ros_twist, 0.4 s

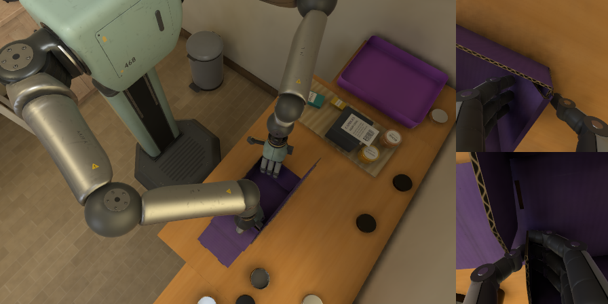R 606 -110 21, 17 -1 -99, 6 100 0, 0, tips 0 -12 144, 23 3 143, 0 3 145, -23 3 144. L 538 103 44, 15 -8 -98, -32 94 -13, 49, tips 0 34 145, 23 -32 147, 0 -33 147, -23 -40 147. Base. Camera 618 -241 957, -24 28 -93, 76 66 0

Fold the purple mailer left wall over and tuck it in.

right_twist: {linear: {x: 0.000, y: 0.000, z: 0.000}, angular: {x: 0.00, y: 0.00, z: 0.00}}
right_gripper: {position: 0.000}
right_thumb: {thumb_x: 0.000, thumb_y: 0.000, thumb_z: 0.000}
right_index: {index_x: 0.000, index_y: 0.000, index_z: 0.000}
right_middle: {middle_x: 0.000, middle_y: 0.000, middle_z: 0.000}
right_ring: {ring_x: 0.000, ring_y: 0.000, ring_z: 0.000}
left_twist: {linear: {x: 0.027, y: -0.010, z: -0.016}, angular: {x: 0.06, y: -0.33, z: -0.62}}
left_gripper: {position: 0.039}
left_thumb: {thumb_x: 0.000, thumb_y: -0.005, thumb_z: -0.004}
left_index: {index_x: 0.000, index_y: 0.000, index_z: -0.002}
left_middle: {middle_x: 0.000, middle_y: -0.001, middle_z: -0.002}
left_ring: {ring_x: 0.000, ring_y: 0.011, ring_z: -0.002}
cmd_vel: {linear: {x: 0.000, y: 0.000}, angular: {z: 0.000}}
